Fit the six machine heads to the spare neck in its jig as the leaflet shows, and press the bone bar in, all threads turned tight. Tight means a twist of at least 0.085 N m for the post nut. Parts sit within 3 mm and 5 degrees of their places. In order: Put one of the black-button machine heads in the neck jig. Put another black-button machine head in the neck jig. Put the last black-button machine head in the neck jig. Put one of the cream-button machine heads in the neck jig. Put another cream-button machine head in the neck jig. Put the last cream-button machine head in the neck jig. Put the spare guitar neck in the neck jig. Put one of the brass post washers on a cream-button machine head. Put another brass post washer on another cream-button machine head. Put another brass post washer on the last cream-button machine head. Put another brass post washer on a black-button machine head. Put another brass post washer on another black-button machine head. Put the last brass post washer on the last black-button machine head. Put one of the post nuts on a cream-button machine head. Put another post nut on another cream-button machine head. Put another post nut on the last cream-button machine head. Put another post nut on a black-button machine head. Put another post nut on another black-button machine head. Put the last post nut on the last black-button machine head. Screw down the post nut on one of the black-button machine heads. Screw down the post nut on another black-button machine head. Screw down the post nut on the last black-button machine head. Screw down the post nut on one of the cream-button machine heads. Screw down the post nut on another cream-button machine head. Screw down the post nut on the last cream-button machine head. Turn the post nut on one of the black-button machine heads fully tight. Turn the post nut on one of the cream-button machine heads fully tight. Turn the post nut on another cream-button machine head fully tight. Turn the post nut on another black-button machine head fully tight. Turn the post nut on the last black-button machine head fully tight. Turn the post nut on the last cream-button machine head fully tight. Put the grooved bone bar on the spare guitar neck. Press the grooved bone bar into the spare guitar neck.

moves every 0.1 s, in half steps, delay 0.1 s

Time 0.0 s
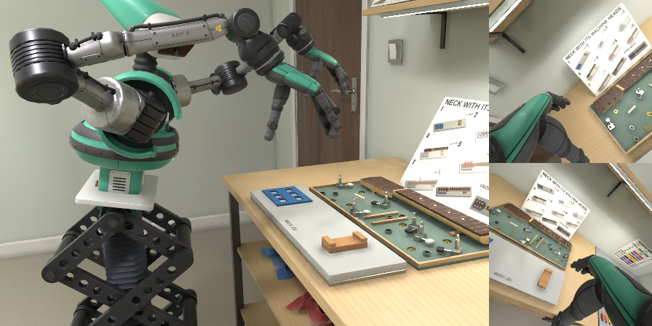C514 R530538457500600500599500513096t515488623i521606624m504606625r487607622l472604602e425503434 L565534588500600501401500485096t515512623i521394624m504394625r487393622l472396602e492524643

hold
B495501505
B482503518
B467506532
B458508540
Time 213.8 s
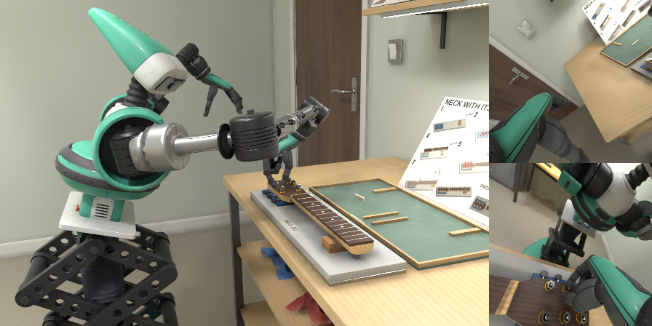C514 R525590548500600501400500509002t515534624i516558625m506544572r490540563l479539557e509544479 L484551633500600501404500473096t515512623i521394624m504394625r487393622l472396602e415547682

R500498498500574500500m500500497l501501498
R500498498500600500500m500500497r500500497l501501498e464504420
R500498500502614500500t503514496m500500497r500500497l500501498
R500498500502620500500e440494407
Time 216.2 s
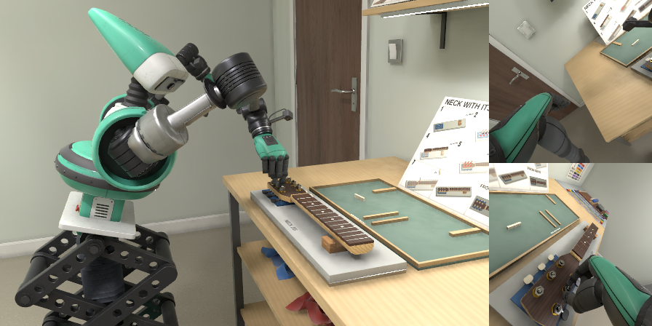C514 R525590548501600501537501407003t514534624i516558625m507545563r490542556l478541551e502517493 L484551633500600501404500473096t515512623i521394624m504394625r487393622l472396602e415547682

Rt501499500i500502500
R500498500500486500500t501499500i500503500
R500498500500458500500t501498500
R500498500500426500500t501495500i499506500m500498503r500500503l500500502e485488458
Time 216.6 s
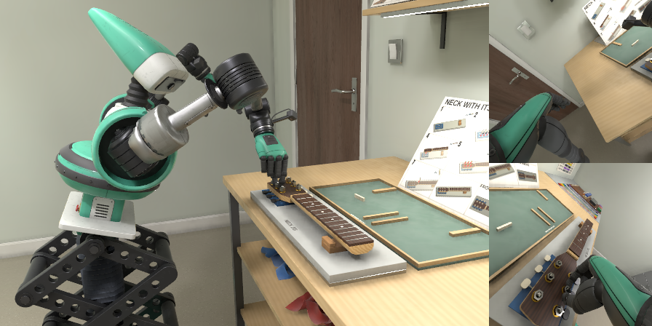C514 R525590548500600501534501406007t513531625i516560625m507545563r490542556l478541551e503517493 L484551633500600501404500473096t515512623i521394624m504394625r487393622l472396602e415547682

R500496498500400502500m500499504r500499504l500499503
R500496500500384500500t501498500m500499508r500497505l501497504
R500496500500378500500r500499505l500498505
R498496502500376500500t501501500r500500504l500500503
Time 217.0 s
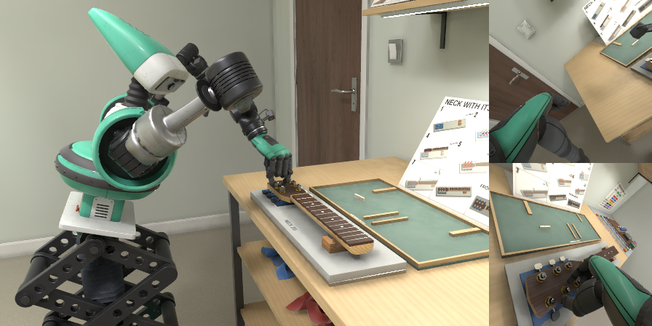C514 R525589548500600501588500453013t514527625i515566625m507543569r490540561l479539555e498518476 L484551633500600501404500473096t515512623i521394624m504394625r487393622l472396602e415548682

R498498500500378500500m500500502r500501503l500500503
R498498500502380500500m499500502r500500502
R500500500502384500500m499500502r500500502
R500500500502390500500m500500502l500500501
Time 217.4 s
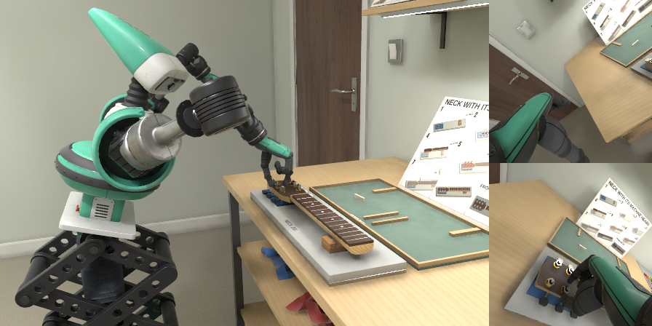C514 R525589548500600500597501524012t515527625i515566626m507543572r490541565l478539558e492527458 L484551632500600501404500473096t515512623i521394624m504394625r487393622l472396602e415548682

R500500500502396500500r500500501
R500500500502400502500e483532474
R502498500502402502500
R502498502502402502500e519532506
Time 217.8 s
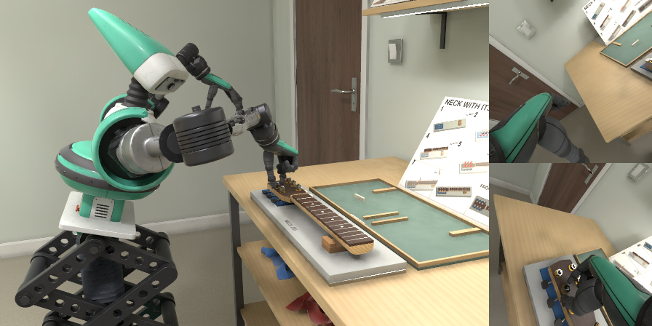C514 R525589548501600499548500588012t515527625i515566626m507543574r490540566l478539559e486538448 L484551632500600501404500473096t515512623i521394624m504394625r487393622l472396602e415548682

R500500502502398502500
R498502500500390504500
R500498500500382504500
R498500502500378504500
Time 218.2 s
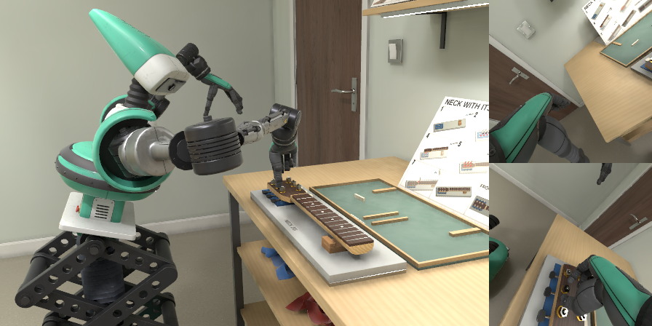C514 R525589548501600500488501599012t515527625i515566626m507543574r490540566l478539559e491542452 L484551632500600501404500473096t515512623i521394624m504394625r487393622l472396602e416548682

R496502502500378502500e563502587
R496504500500378502500
R498502500498384502500t500505500i500495500
R498504500498400502500t500506500e538502582
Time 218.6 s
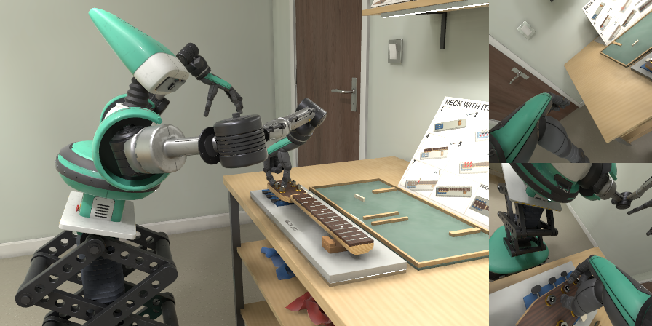C514 R525590548502600501418501558012t515527625i515566626m507543574r490540566l478539559e503543467 L484551633500600501404501473096t515512623i521394624m504394625r487393622l472396602e415547682

R500500500498428502500i501494500
R500500500498462502500t500505500i501494500
R498498500t500505500i501494500
R498500500498498500500t500501499i500497499
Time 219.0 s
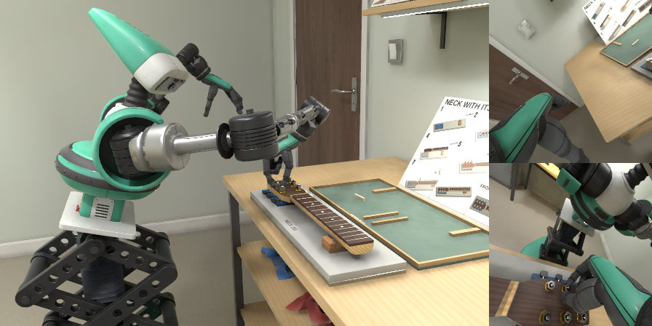C514 R525590548500600501400500509003t515534625i516560626m507543574r490540566l478539559e509544479 L484551633500600501404500473096t515512623i521394624m504394625r487393622l472396602e415548682

Rt500507497i501493497m500500499r500500499
R500500500498502500500t501513495i502488495m500500497r500500497l501501497
R500498500500524500500t501515495i502486495
R500498500500552500500m500500497r500500497e485496462
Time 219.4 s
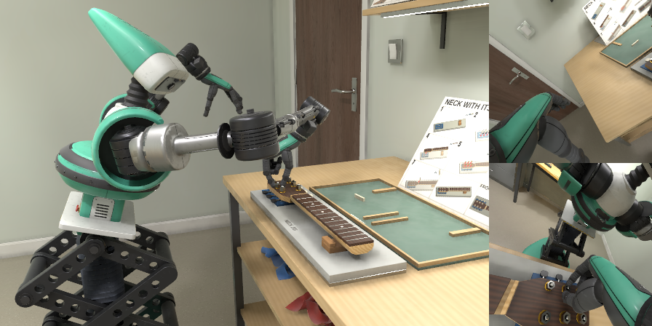C514 R525590548500600500400500510002t515534624i516558625m507543572r490540564l479539558e509544479 L484551633500600501404500473096t515512623i521394624m504394625r487393622l472396602e415548682

R500498498500582500500m500500497r500500497l501500498
R500498498500604500500m500500497l500500498
R500498500502618500500t502514496m500500497r500500497l500500498e446500404
R500498500502622498500
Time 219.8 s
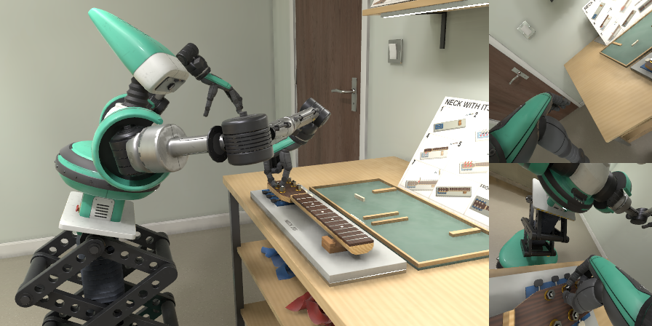C514 R525590548500600500423500564002t514534624i516558625m507544569r490540561l479540555e501544464 L484551633500600501404500473096t515512623i521394624m504394625r487393622l472396602e415548682

R500498500502624498500m500500497r500501497l500501498
R500500500502622500500e436496427
R502500500502616500500t503514495m500500497r500501498l500501498
R500498500502608500500
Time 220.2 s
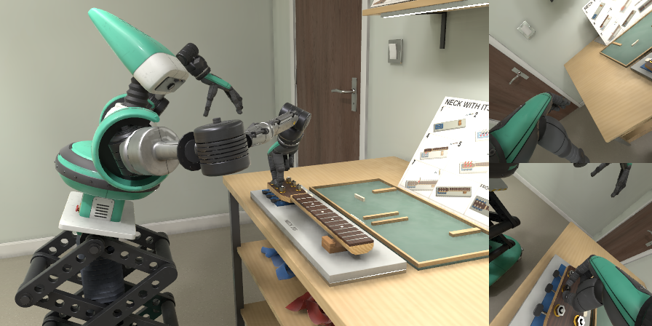C514 R525590548500600500486500599002t514534624i516558625m507544566r490541558l479541553e492543452 L484551632500600501404500473096t515512623i521394624m504394625r487393622l472396602e415548682

R500498500502602500500m500501498r499501498l500501498
R500498500500602500500
R500498500500602500500e508472517
R500498500500606498500
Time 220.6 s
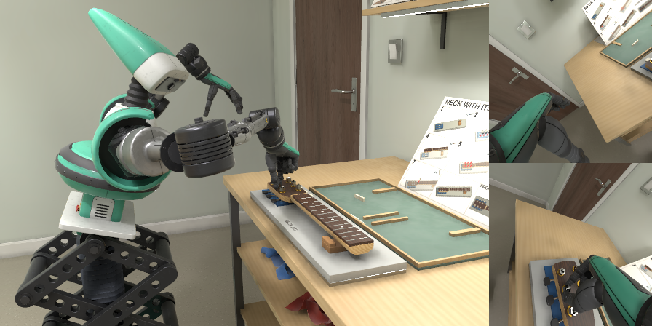C514 R525590548499600500555500583002t515534624i516558625m507545563r490542556l478542551e486542447 L484551632500600501404500473096t515512623i521394624m504394625r487393622l472396602e415548682

R500498500500610498500
R500498500498616500500e556448580
R500498500498620500500
R502498500498622500500e557444618
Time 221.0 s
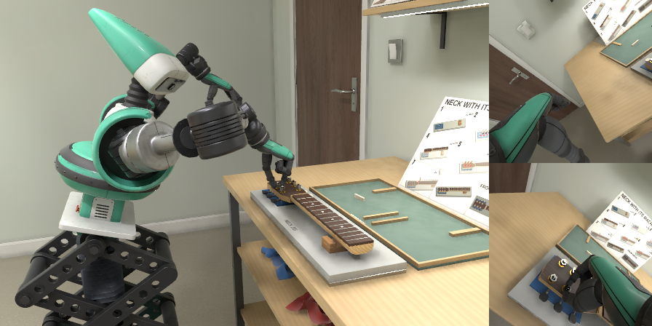C514 R525590548499600502599500514002t515534624i516558625m507545563r490542556l478542551e496531461 L484551632500600501404500473096t515512623i521394624m504394625r487393622l472396602e415548682

R500500500496622500500
R500500500496622500500e534452623
R498500498496622500500e512440615
R500498498496608500500e496440599
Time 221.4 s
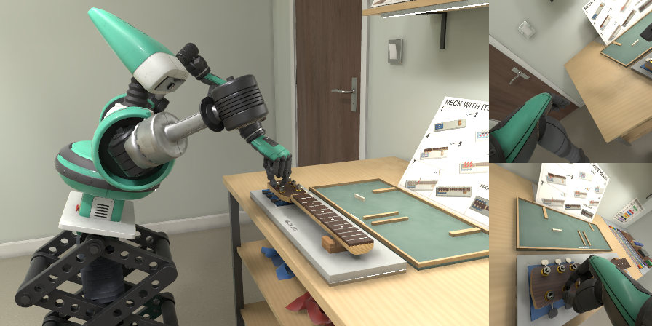C514 R525590548500600502583501444002t514534624i516558625m507545563r490542556l478542551e503525479 L484551633500600501404500473096t515512623i521394624m504394625r487393622l472396602e415547682

R500498498496590502500t504513496i502490496r500501500e495462573
R500498498498558502500t502505499i501496499
R498498498498530502500t500499500i500501500r500499500
Rt500499500r500499500
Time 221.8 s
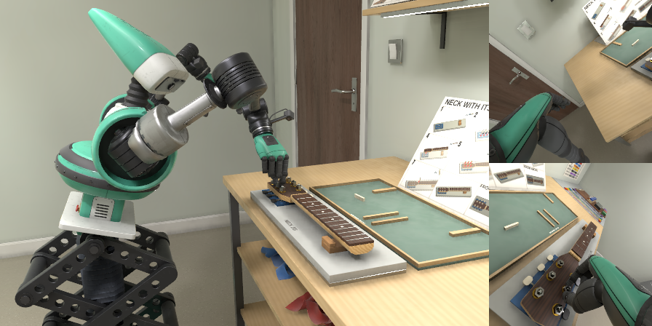C514 R525590548501600501534501406003t514533624i516558625m507545563r490543556l478542551e503517494 L484551633500600501404500473096t515512623i521394624m504394625r487393622l472396602e415548682

R498500500498500502500t500499500i499502500
R500498500500478502500t500499500i499502500
R500498500500448500500t500496500i499505500m500500501l500500501
R500496498500416500500t501495500i499506500m500499505r500498503l500499501e485492447
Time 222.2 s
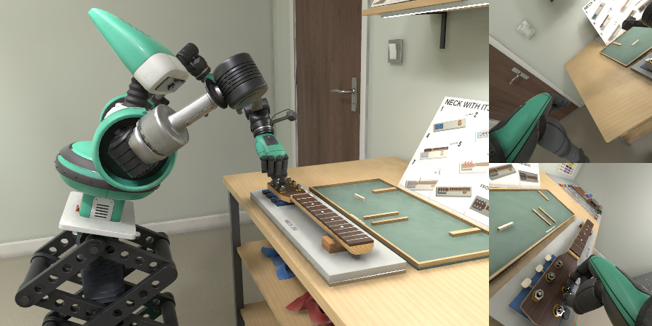C514 R525590548500600501540501409007t513531624i516560625m507545563r490542556l478542551e502517491 L484551633500600501404500473096t515512623i521394624m504394625r487393622l472396602e415548682

R500496500500394500500t502497500m500499504r500499506l501498505
R500494500500382500500t502500500m499499507r500499505l501497505e472506403
R498498502500378500500t501501500i500501500l501499505
R498498502500378500500m500500505r500500502l500500504e468560375
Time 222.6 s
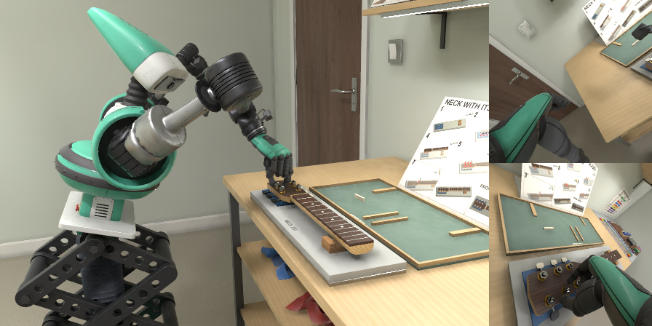C514 R525589548500600501586500449013t515527624i515565625m507543568r490540561l479540555e499517480 L484551633500600501404500473096t515512623i521394624m504394625r487393622l472396602e415547682

R498498500500378500500m500500502r500500502
R500500498502382500500m500500502r500500502
R500498500502384500500r500500502l501500501
R498500500502390502500r500500502e458552435
